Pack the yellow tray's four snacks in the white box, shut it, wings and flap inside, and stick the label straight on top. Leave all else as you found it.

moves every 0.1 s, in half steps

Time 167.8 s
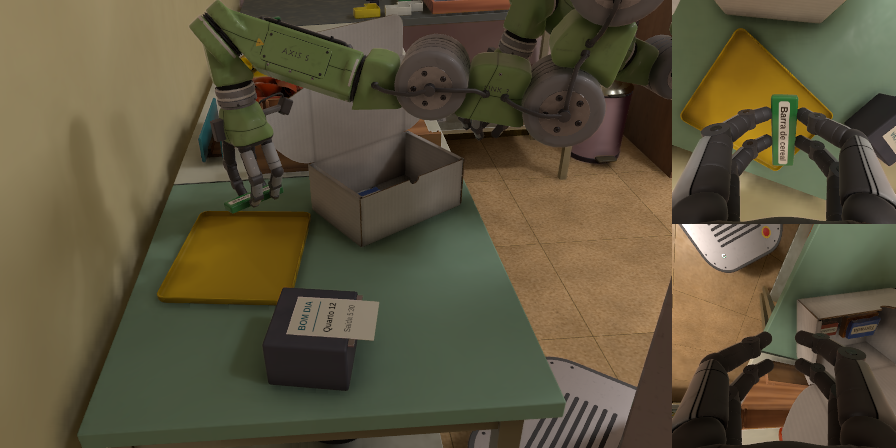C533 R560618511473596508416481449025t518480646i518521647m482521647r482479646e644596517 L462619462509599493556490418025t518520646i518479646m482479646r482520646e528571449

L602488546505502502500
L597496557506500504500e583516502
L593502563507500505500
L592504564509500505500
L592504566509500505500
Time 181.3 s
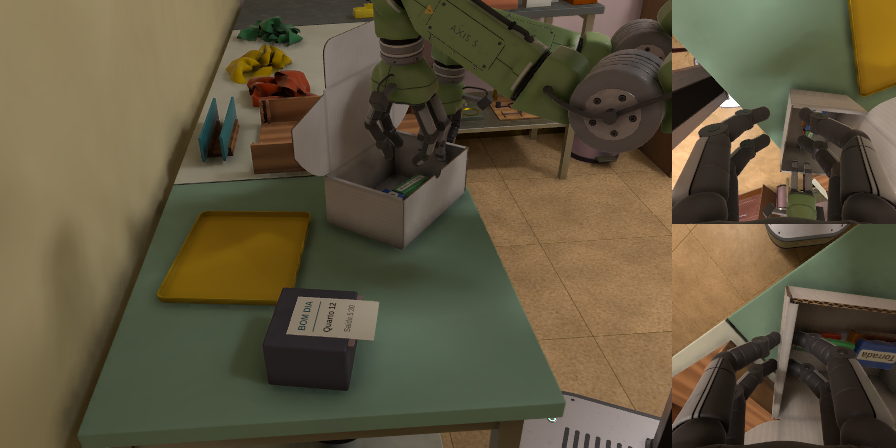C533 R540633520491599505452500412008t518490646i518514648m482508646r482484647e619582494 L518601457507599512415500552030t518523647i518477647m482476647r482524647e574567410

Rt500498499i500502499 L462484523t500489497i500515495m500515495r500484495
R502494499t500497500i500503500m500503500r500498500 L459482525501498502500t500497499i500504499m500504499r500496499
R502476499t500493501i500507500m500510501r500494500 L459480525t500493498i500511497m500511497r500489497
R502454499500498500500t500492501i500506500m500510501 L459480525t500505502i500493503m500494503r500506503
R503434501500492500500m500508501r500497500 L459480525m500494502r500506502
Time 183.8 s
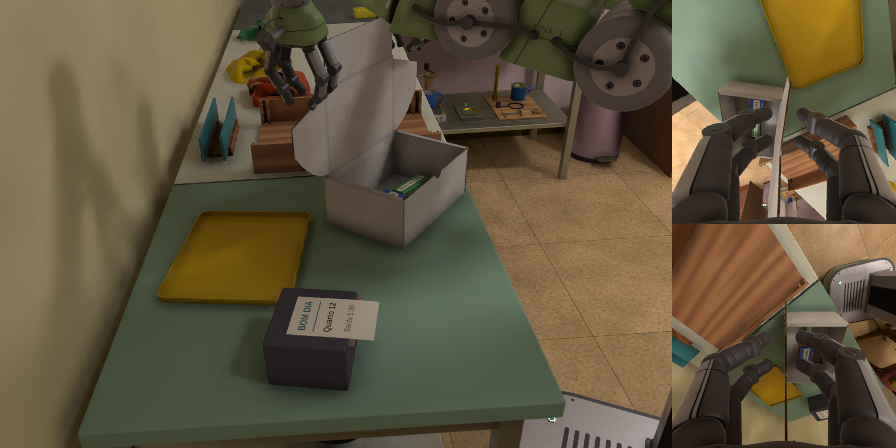C533 R527586543491599489581501442026t518479647i518521647m482521647r482478647e594553512 L480586480506599512413499550026t518521647i518479647m482479646r482521646e540546432

hold
hold
hold
R501518497499504498500t500506500i500494500m500495500r500506500e499500498 L499516503499512498500t500495500i500505500m500504500r500495500
R502536495498506496500e503506496 L497534508499524498500
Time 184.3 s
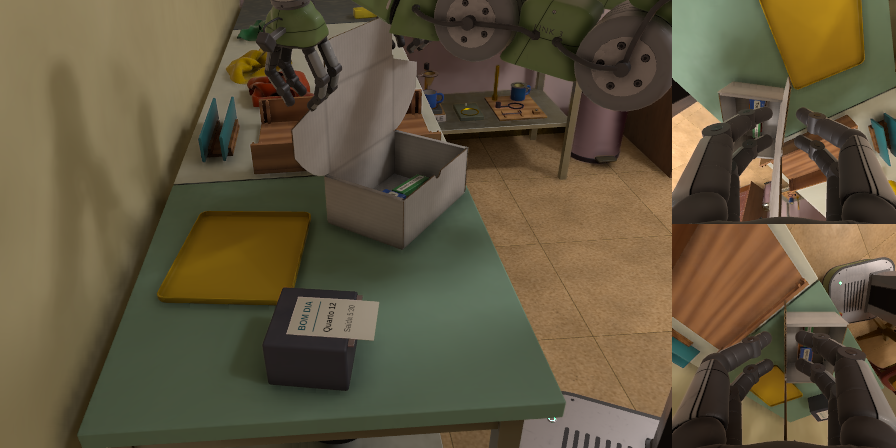C533 R527588543491599489580501441024t518480647i518520647m482520647r482479647e594553512 L480588480507599512415500553024t518520647i518480647m482479646r482520646e539546432

R499544494t500506500i500494500m500495500r500506500e503520496 L499546507499518498500t500495500i500505500m500504500e490512507
R498544492t500506500i500494500m500495500r500506500e499514498 L503544505t500495500i500505500m500504500r500495500e499522503
R499534494500502500500t500506500i500494500m500495500r500506500 L505532502t500495500i500505500m500504500r500495500
R504522494501504502500t500506500i500494500m500495500r500506500 L508522498501496502500t500495500i500505500m500504500r500495500
R505508493501512502500t500506500i500494500m500495500r500506500 L509510496501488502500t500495500i500505500m500504500r500495500
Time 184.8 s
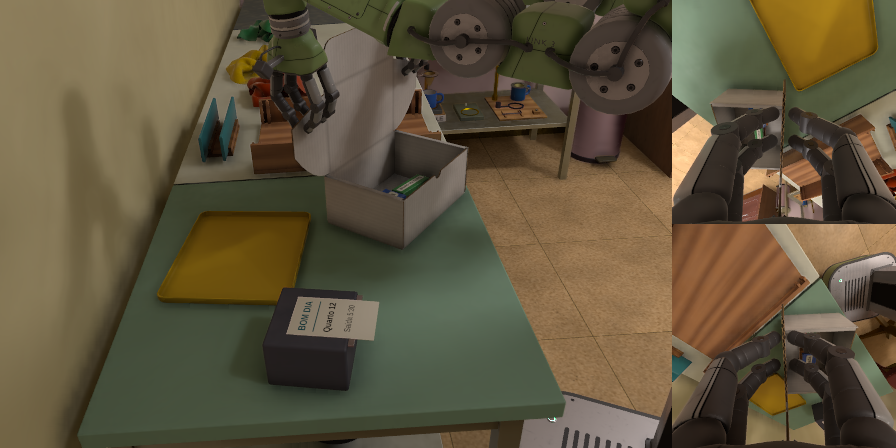C533 R526598542492599489579500438005t518490647i518511647m482513647r482489647e596557511 L480598481508599511419500558008t518511647i518488647m482486646r482513647e539552433

R508502489500524500500t500506500i500494500m500495500r500506500 L513504494500476500500t500495500i500505500m500504500r500495500
R515500481500552500500t500501499i500495499m500495500r500506499 L521498492500448500500t500495500i500506500m500504500r500495500
R520500472500578500500t500504498i500495497m500495498r500505498 L532500489500420500500t500499500i500506500m500505500r500495500
R520500464500592500500t500509495i500490495m500489495r500509495 L540498491500408500500t500497499i500503499m500502499r500498499
R515498457500596500500t500515493i500486493m500484492r500514493 L543498497500406500500t500491496i500507496m500508496r500493496
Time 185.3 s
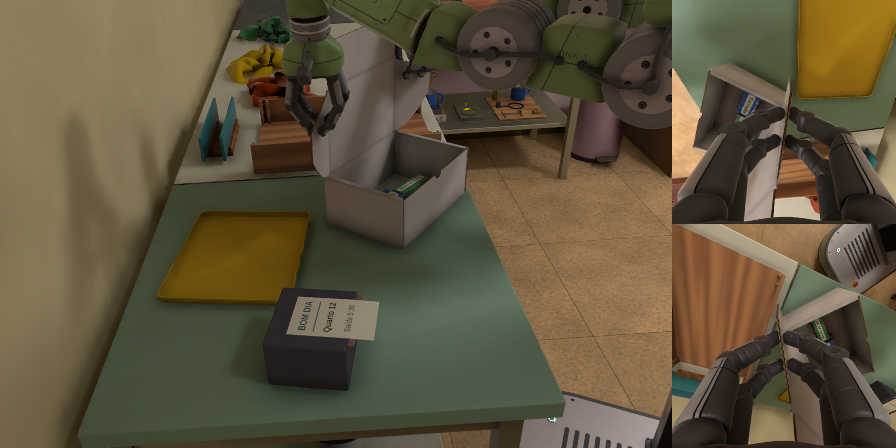C533 R530599537487599496535500406000t519491648i518506646m482510647r482494646e602564506 L486598479501599513400500507001t519510648i518494647m482490647r482507647e548555428

R506498457500596500500t500516492m500484492r500514492 L540500505500406500500t500485493i500511494m500512494r500487493
R498500459498596501500t500514493i500486493e503514479 L537500513502404499500t499485493i500513493m500513494r500485493
R490500461498596501500t500513494m500486493r500515492e497504481 L535500521502406499500i500514493r500485493e530496503
R490500461500592504500e497504481 L536500523503410501500e529502504
R504508458508574516500 L543510510515426513500
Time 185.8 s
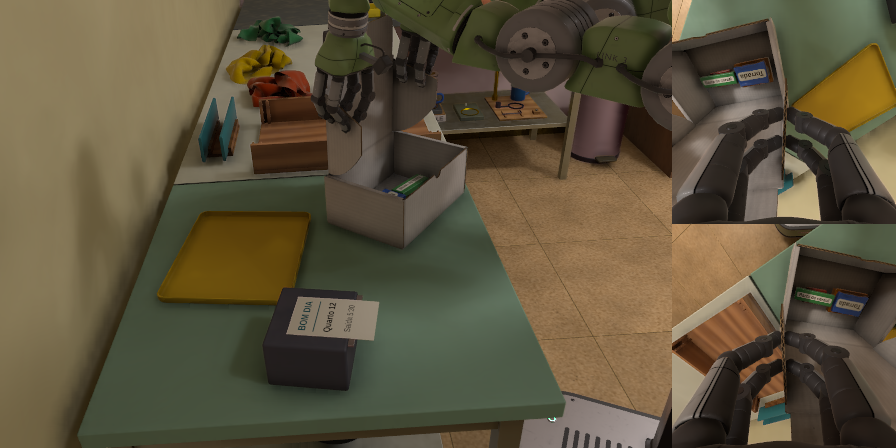C533 R529599527487599508450501414000t519493647i518506646m482508646r482494646e604569500 L495599482489599510431499428000t519507647i518494646m482492645r482507646e559555427

R522516454518554531500 L551518495526446525500
R538528455525530541500 L555528480533470535500
R543536461528510544500 L550536471535490541500
R541542466531502545500 L544542472534500541500
R537546471533500544500 L539548474532502542500
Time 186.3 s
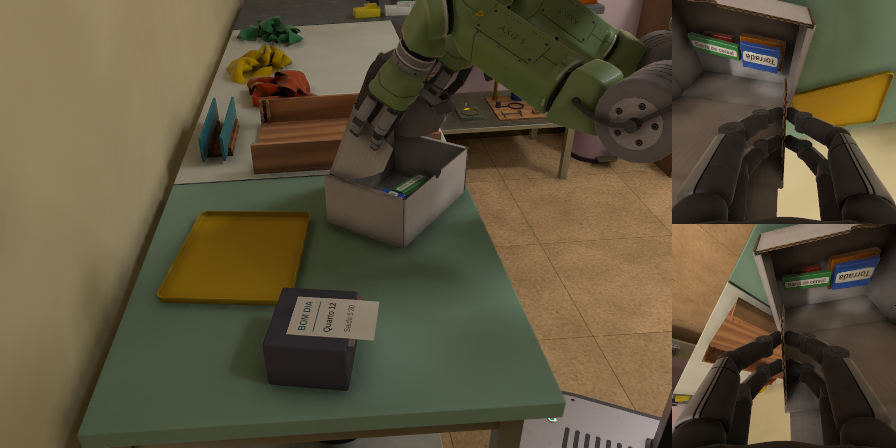C533 R537606518459584535429495429000t519493647i518507646m482508646r482494646e631587491 L507606478456584530452506413000t519507647i518493646m482493645r482507646e585571404

R532550473533498544500 L533554477531502545500
R527552478532498542500 L530554479531502545500
R522550481529498541500 L524554481529502541500
R516548483527498536500 L520550486527502536500
R508530489516498523500 L514534493518502523500
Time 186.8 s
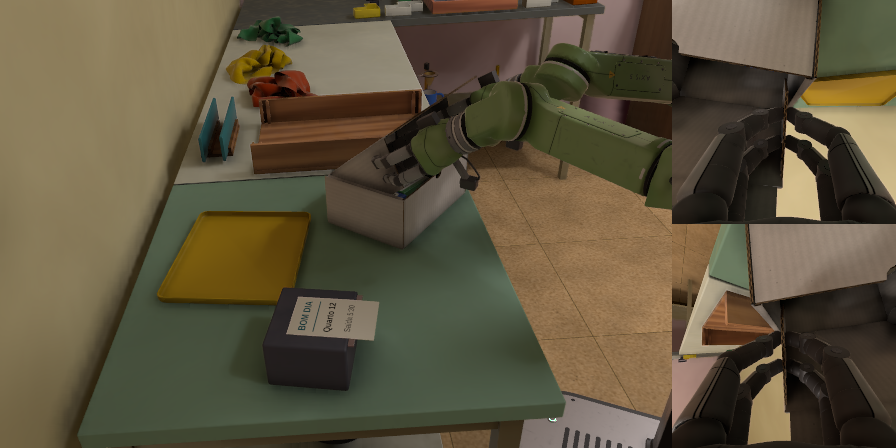C533 R544618513433552554433489427000t519493647i518507646m482507646r482494646e660590498 L513618473430552549448511415000t518507647i518493646m482492645r482506646e604579382

R502512495507498510500e510498511 Le510534484
Rt499513494i500485493m500488495 Li500515492m500510495
hold
hold
Rt500510495i500488494m500490495r500513494 Lt500490495i500512494m500508496r500488494
R501498497t500504498i500495498m500496498r500505498 L504502498t500496498i500505498m500503499r500495498
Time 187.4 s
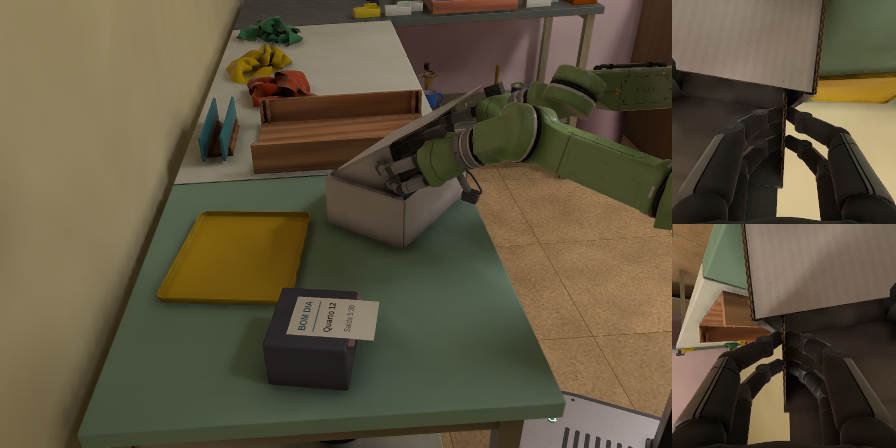C533 R544620513431547555434489426000t518493647i518507646m482507646r482493646e661589500 L513620473428547551447512416000t518507647i518493646m482492645r482506646e605583380

Rt500499500i500501500m500501500r500499500 Lt500501500i500499500m500499500r500501500
R499498498t500499500i500501500m500501500r500499500 Lt500501500i500499500m500499500r500501500
Rt500499500i500502500m500502500r500499500 Lt500502500i500498500m500498500r500502500
R501498497t500498500i500502500m500503500r500499500 L504500498i500498500m500498500r500502500
R510496493501498497500t500495499i500505500m500506500r500496499 L517494485497502504500t500505499i500495500m500495500r500505499
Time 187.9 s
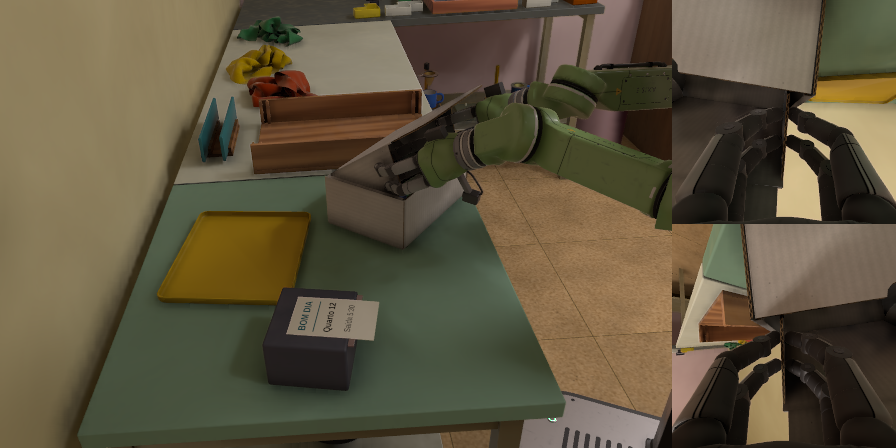C533 R544620513431547555434489426004t519490647i518509646m482509646r482490647e661589500 L514620472429547552447512416004t519511647i518491646m482490646r482510647e605583379

R519494489503496496500t500489499i500510500m500511500r500489499 L532488471494506505500t500511499i500490500m500489501r500511500
R529492481505496497500t500487498i500512500m500511500r500486499 L542482459494506501500t500517498i500485500m500483501r500515500
R535488476505496497500t500488498r500491500 L535478454495500494500t500522498i500482501m500480501r500518501
R535486476505496496500t500495499 L492470453502482472500t500517499i500480500m500480500r500519500
R531486476508494494500t500501501m500502501 L447464455510462448500t500514501i500481500m500481500r500519500
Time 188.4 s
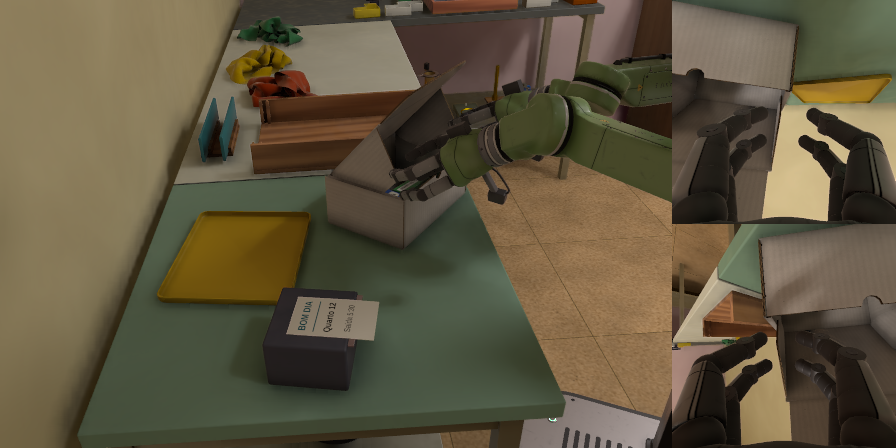C533 R552617507430547554436494423031t518474645i518521646m482521646r482478646e664586508 L520615461431554548450513414047t518535645i518472647m482469647r482529647e612577373

R520478477514488487500t500504501 L420460459515448435500m500488500r500513500
R507466474521482479500 L410460466517438429500t500504501m500495500
R500454469529478473500 L403468483519430429500
R496446464534474470500 L400480504522424431500
R493442463535470467500 L401492526524420435500
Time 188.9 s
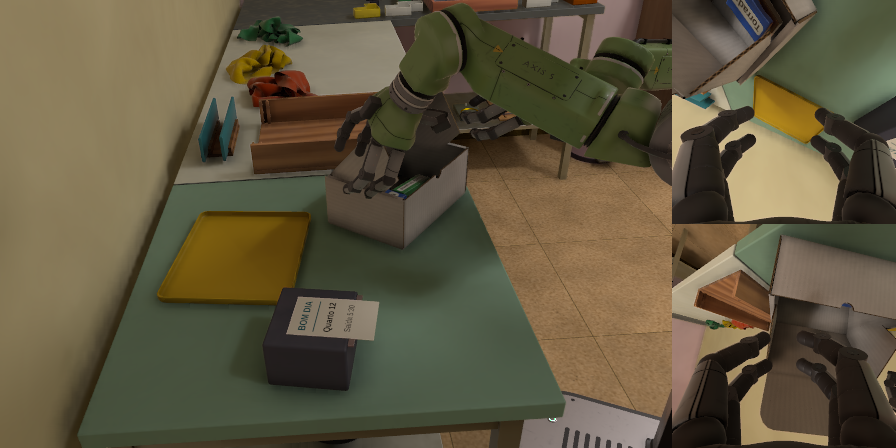C533 R554607499430549552453523415028t518478646i518522647m482522647r482478646e659585513 L496607455455585527523540411067t518542647i518459647m482458647r482542647e589573401

R493440463535470467500 L406504544524418439500
R492440466535470467500 L411514559523418442500
R490442467536468465500 L418518569520420446500
R484444472534468465500 L430526576516420450500
R479442475533468466500 L442532582511416450500
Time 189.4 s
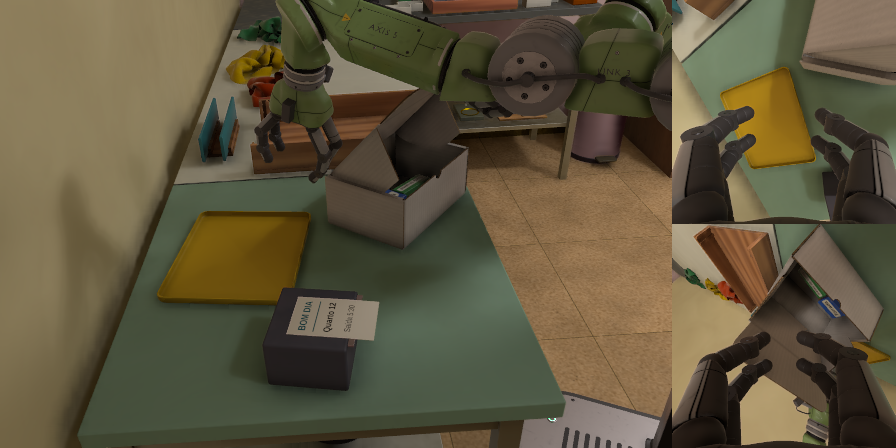C533 R551591490432555549491560420028t518478646i518522647m482522647r482478646e648583507 L473611472487597522591521465067t518542647i518459647m482458647r482542647e550557422

R472444480532466465500 L466540586504414454500
R465444484533466462500 L488546590499410456500
R458448487529466464500 L518552591493414463500
R455450491525468465500 L541554589489418468500
R456458497523470469500 L563556578488428475500
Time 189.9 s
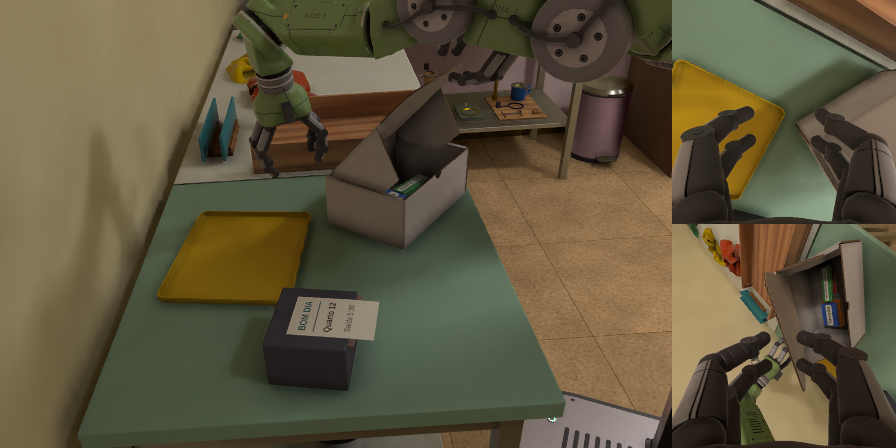C533 R541577486439565545536574443028t518478646i518522647m482522647r482478646e635576494 L473622495510598518589483543067t518542647i518459647m482458647r482542647e529542442

R460466500518474473500 L572552570487438482500
R469474500513482480500 L567544554488452488500
R479482502507488488500 L552530537490468494500
R489490501504492494500 L531518518496482497500
hold
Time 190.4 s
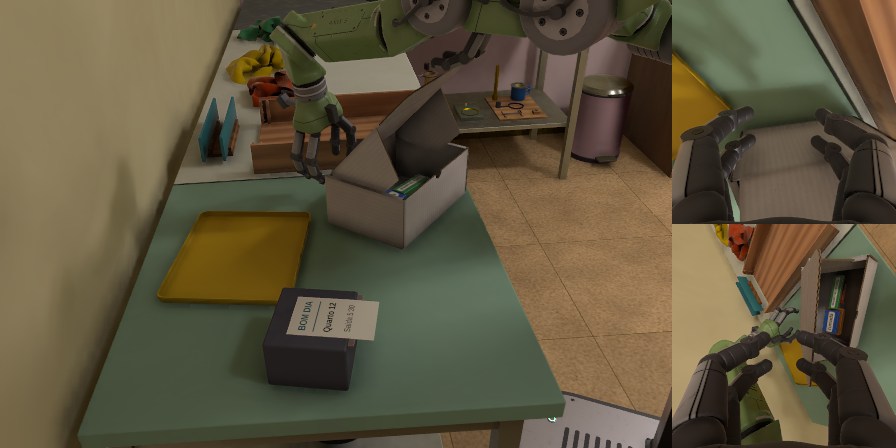C533 R533572487443570543556571458028t518478646i518522647m482522647r482478646e625571489 L487632508514598513563481575067t518542647i518459647m482458647r482542647e532544452

L504500498500500500500
hold
hold
hold
hold
L504496498
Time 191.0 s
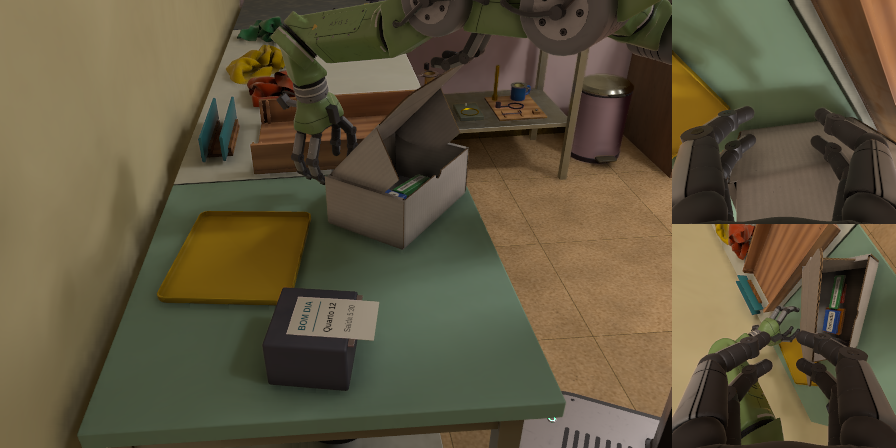C533 R533572487443570543556571458028t518478646i518522647m482522647r482478646e625571489 L487632508514598513563481575067t518542647i518459647m482458647r482542647e532544452

R504498498 L505496497
hold
R503498496
hold
hold
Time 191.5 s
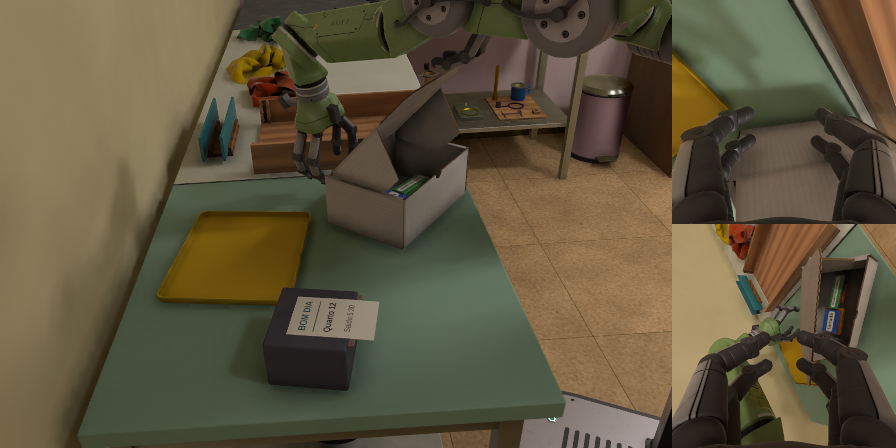C533 R533571487443570543556571458028t518478646i518522647m482522647r482478646e626571489 L487632508514598513563481575067t518542647i518459647m482458647r482542647e532544452

R515512490505500506500 L501498497
R528526480511500514500 L499496498
R535532476513500518500e543520528
R533530477511500517500
R520518486507500510500
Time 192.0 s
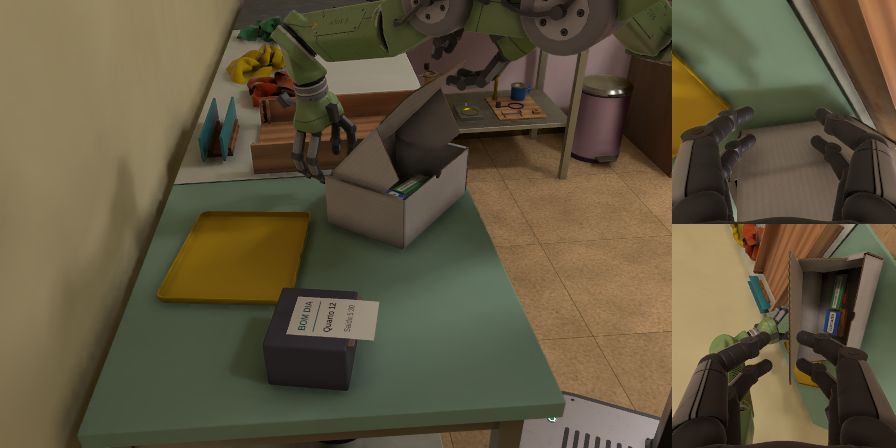C533 R540578482435558548547581465028t518478646i518522647m482522647r482478646e634575494 L487632508514598513563481575067t518542647i518459647m482458647r482542647e532544452

R506504495
L499498498
hold
hold
R498506501t500502500i500497500m500496499r500502500 L507498496e505510496
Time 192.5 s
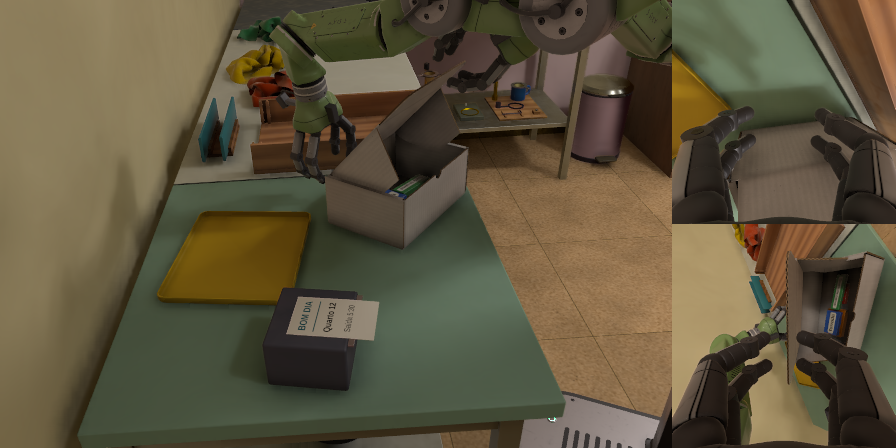C533 R539578482435558549547581465028t518478646i518522647m482522647r482478646e634575495 L487632508514598513563481575067t518542647i518459647m482458647r482542647e532544452

R494512505501500502500t500504500i500495500m500494499r500504500 L510500493e511516490
R489518510502500504500m500495500 L512500492e511518490
R486522511502500504500t500504500i500495500m500496500r500504500e503508501 L510500493e509520491
R482528513504500505500t500504500i500495500m500496500r500504500e504510500 L510500493e509518491
R478530515505500506500t500504500i500495500m500495500r500504500e503506501 L509500491e509518491
